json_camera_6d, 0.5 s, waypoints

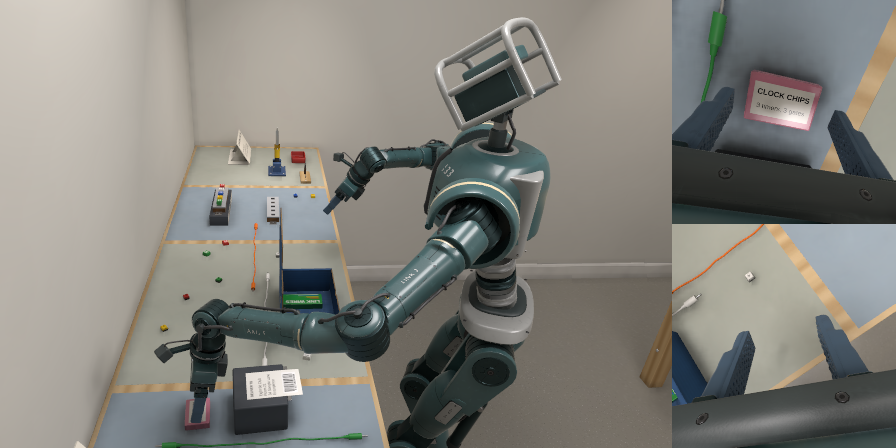R -15 -58 1667, -59 62 52, 30 -44 85, 57. L -289 364 1120, -25 88 41, -20 -46 86, 87. Base. Camera 906, 6 -89 -46
{"right": {"position": [-0.015, -0.058, 1.667], "rotation": [-0.751, -0.656, -0.073, 0.298, -0.436, 0.849], "gripper": 0.057}, "left": {"position": [-0.289, 0.364, 1.120], "rotation": [-0.948, -0.134, -0.289, -0.198, -0.463, 0.864], "gripper": 0.087}, "base": [0.000, 0.000, 0.000]}

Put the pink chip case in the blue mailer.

{"right": {"position": [-0.015, -0.058, 1.667], "rotation": [-0.751, -0.656, -0.073, 0.298, -0.436, 0.849], "gripper": 0.057}, "left": {"position": [-0.294, 0.394, 1.134], "rotation": [-0.947, -0.145, -0.285, -0.190, -0.461, 0.867], "gripper": 0.087}, "base": [0.000, 0.000, 0.000]}
